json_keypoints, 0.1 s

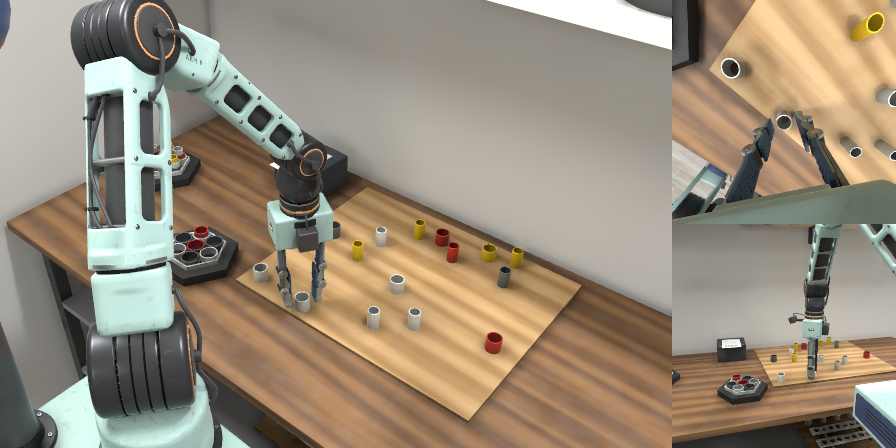R 429 132 47, 0 0 -100, 85 -52 0, 39. Base. Camera -261 -518 907, 61 51 -60, 65 -76 1
{"arm": {"points": [429.0, 132.0, 167.2, 404.0, 147.5, 47.1, 454.5, 116.6, 47.2]}, "base": [0.0, 0.0, 0.000]}

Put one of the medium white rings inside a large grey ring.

{"arm": {"points": [429.0, 132.0, 168.2, 411.7, 142.8, 48.1, 446.8, 121.3, 48.2]}, "base": [0.0, -0.1, 0.000]}
